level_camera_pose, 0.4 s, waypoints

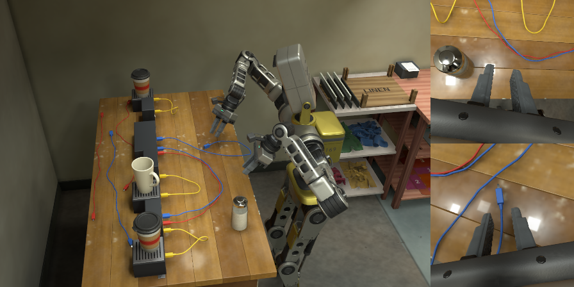R -1 1250 1684, -46 80 -38, -63 0 78, 26. L 115 1110 1279, -57 82 2, 3 1 100, 24. Base. Camera 2411, 0 61 79, 100 0 0
R500812671454580462437500578026 L529778570443582502503501600024 B500500500

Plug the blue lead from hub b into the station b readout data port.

R492824664455582465440500580026
